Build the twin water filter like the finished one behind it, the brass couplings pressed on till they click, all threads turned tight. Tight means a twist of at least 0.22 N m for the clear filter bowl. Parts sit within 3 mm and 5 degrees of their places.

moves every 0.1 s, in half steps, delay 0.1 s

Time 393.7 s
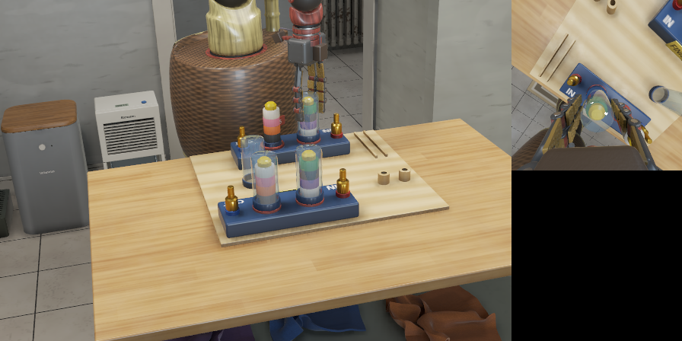C526 R525660666500600500448500415061e502514733

R502504500500396502500
R504504501501394502500
R506504499501394502500
R504502499500396500500
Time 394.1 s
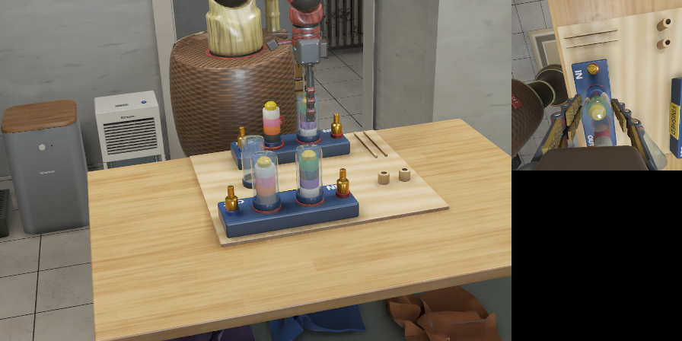C526 R525660666500600500521500402061e502514733

R504502499500396500500
R502502499500394500500
R504504499501394502500
R504504499501396502500
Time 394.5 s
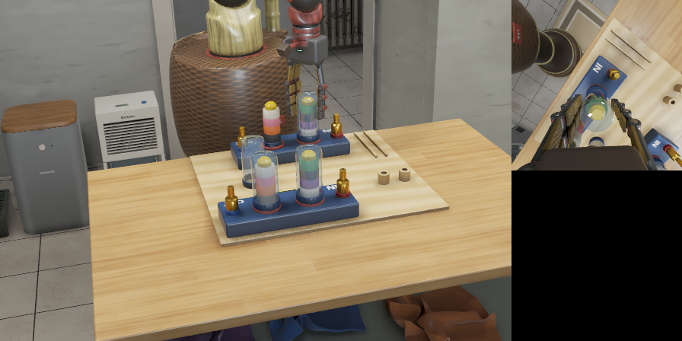C526 R525660666500600500583500444061e502514733

R504502499500398500500
R504502501500414500500
R504502501500438500500
R504504501502466500500
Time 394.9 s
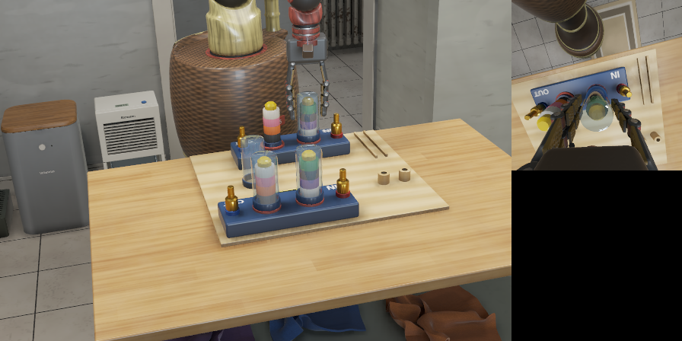C526 R525660666500600500600500508061e502514733

hold
hold
hold
R504502499500500502488
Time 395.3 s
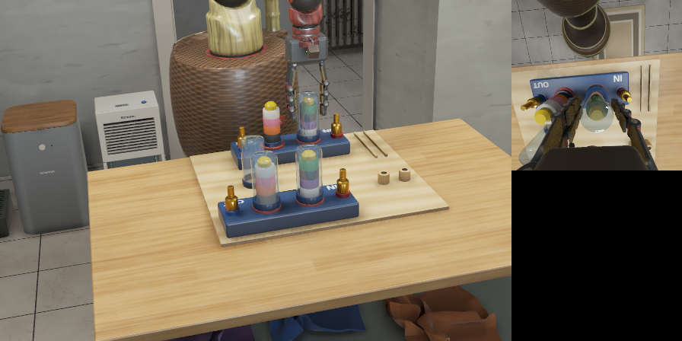C526 R525660666500600501598500517061e502514732

hold
hold
R504502499500500500500
hold
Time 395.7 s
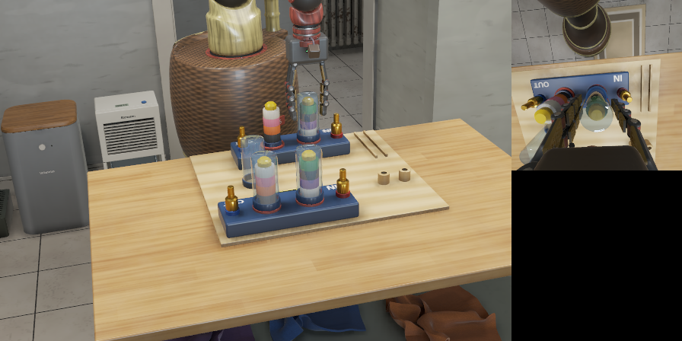C526 R525660666500600500598500517058e503514732

hold
R504504501
hold
R504504501500506500494
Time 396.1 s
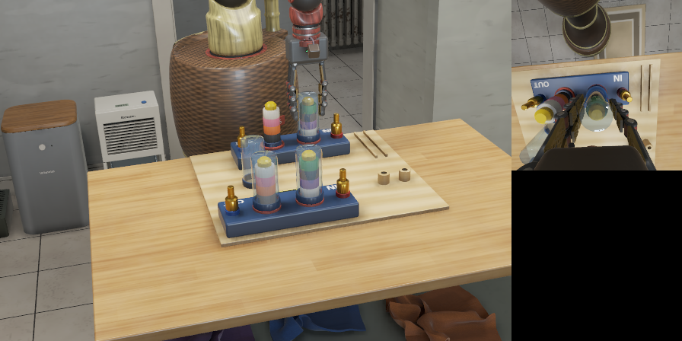C526 R525660666500600500598500517053e502514733

R504504501500528500500
R504504501500556500500
R504504501500580500500
R504504501500596500500
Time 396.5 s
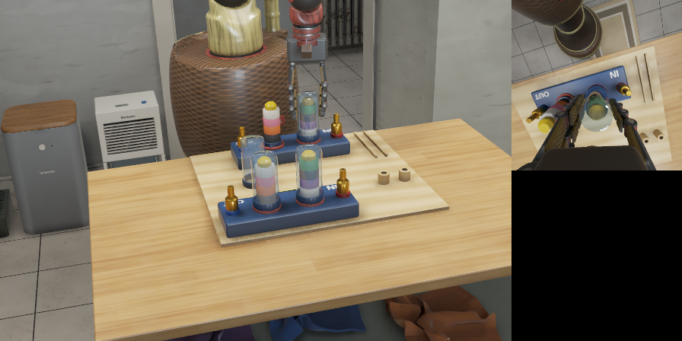C526 R525660666500600500599500490053e502514733

R504504501498602500500
R504504501498604500500
R504504501499604498500
R504504501499604498500
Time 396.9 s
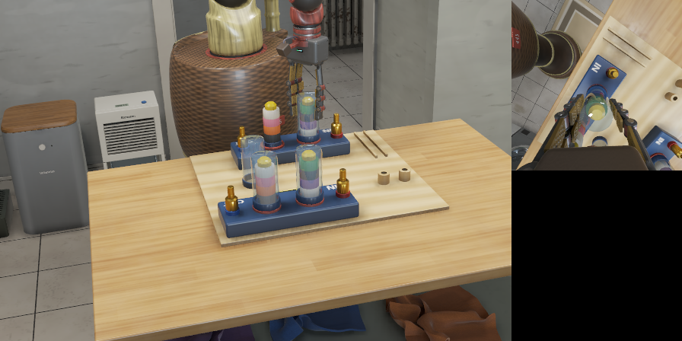C526 R525660666499600500567501426053e503514733

R504504501499604498500
R504504501499604498500
R504504501497604497500
R504504499496604499500
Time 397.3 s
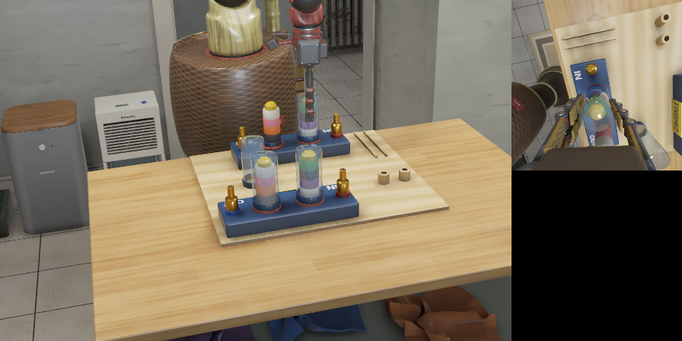C526 R525660666499600501498501400053e503514732

R506504499498604500500
R506506499498604501500
R506506499498604501500
R506506499498604501500
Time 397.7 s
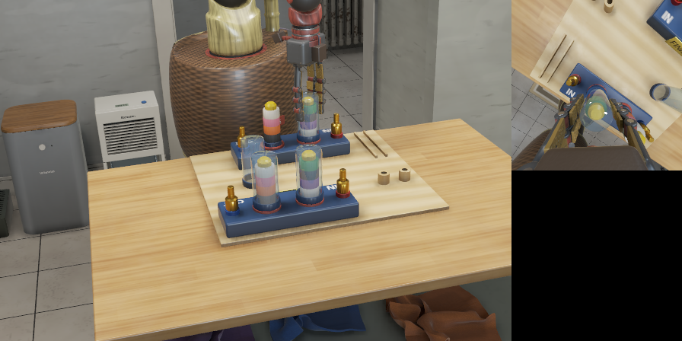C526 R524660666500600501430501428053e502515732

R504506499498604501500
R504506499498604501500
R504506499498604501500
R504506499498602501500
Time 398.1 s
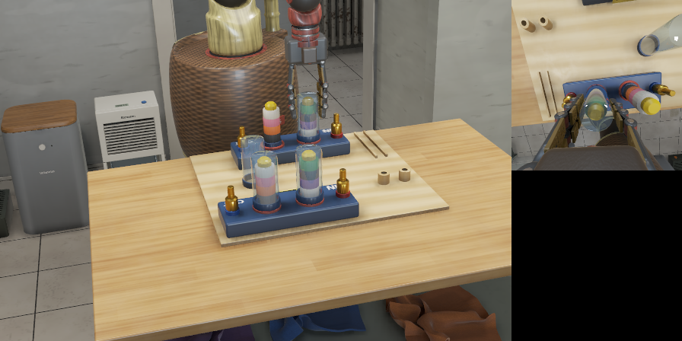C526 R525660666501600501400501496053e502515732

R504506499498602501500
R504506499500602502500
R505506497500594502500
R505506497500582500500
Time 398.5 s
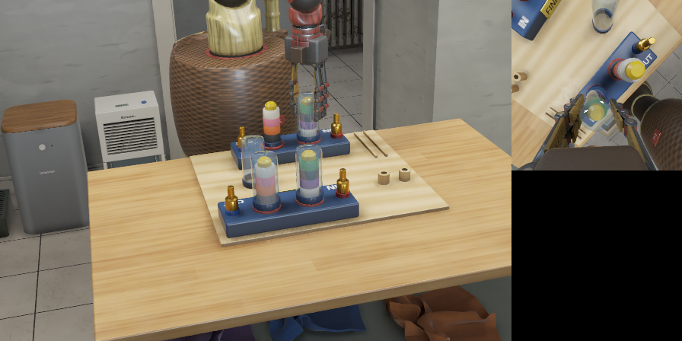C526 R525660666500600500423500564053e502514733

R504506499500564500500
R504506499500550500500
R504506499500536500500
R504506499500526500500
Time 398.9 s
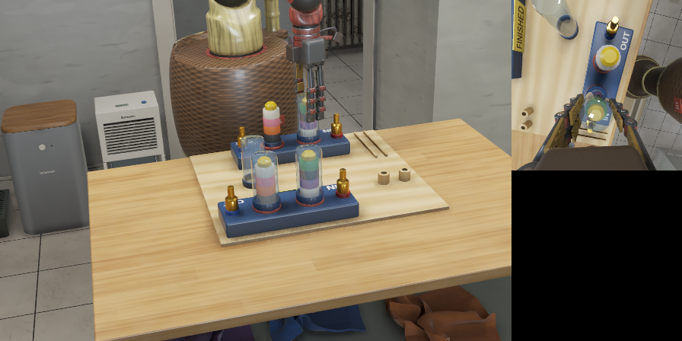C526 R525660666500600500458500591053e502515733

R502506499500520500500
R502506499500516500500
hold
R504506499
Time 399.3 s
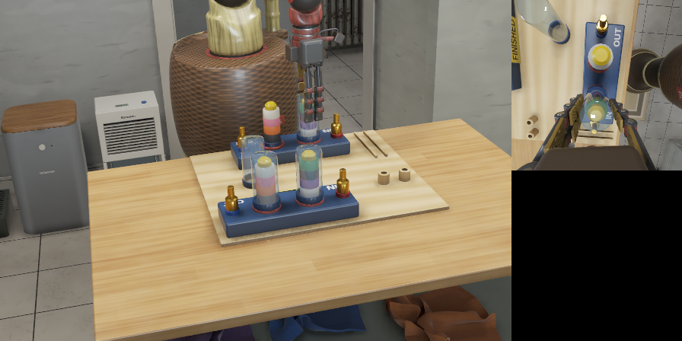C526 R525660666500600500468500595053e502515732

hold
hold
R504506499500504500510
R504506499500504500508
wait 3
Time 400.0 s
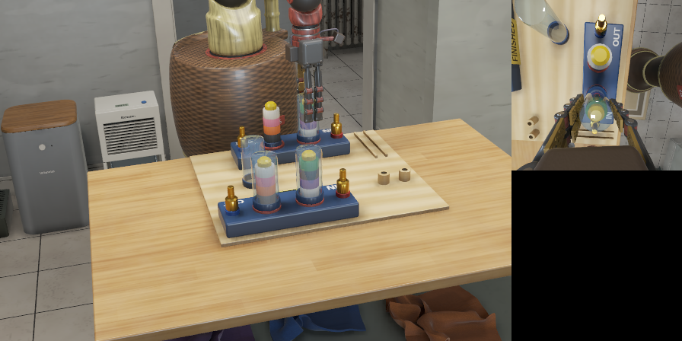C526 R525660666500600500469500595055e502515732

hold
hold
hold
hold
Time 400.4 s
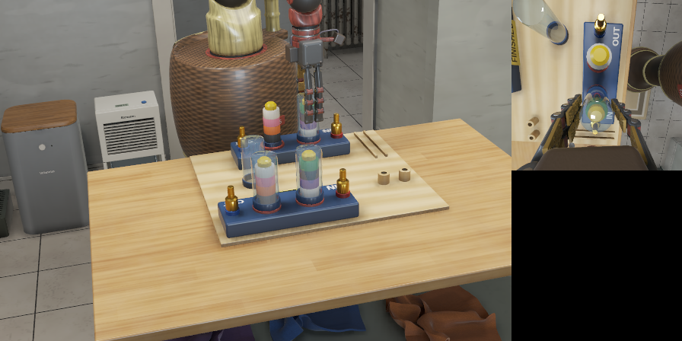C526 R525660666500600500470500595061e502515732

R504472499500500502507
R504438499500498502500
R502408499500496500500
R497402495500490500500
